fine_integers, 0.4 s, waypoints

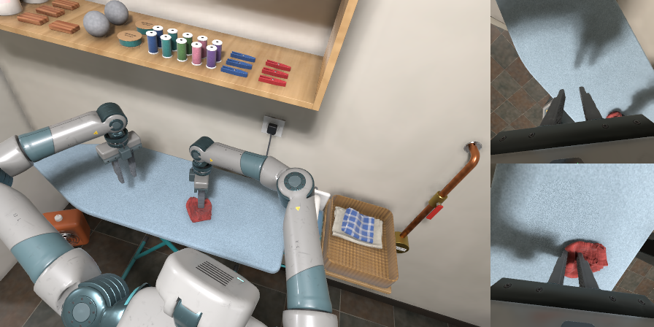R 560 186 898, -9 -2 -100, -95 -30 10, 23. L 499 443 1009, 0 0 -100, 87 -50 0, 36. Base. Camera -81 -56 1844, 69 10 -72, 27 -96 11
55959,18564,89842,24686,-18150,-948,2335,49949,44264,100916,-27217,-15688,44,3591,0,0,0

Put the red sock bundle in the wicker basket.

54807,18109,88993,24703,-18227,-858,777,50049,44292,100910,-27221,-15686,57,3591,4,13,-1
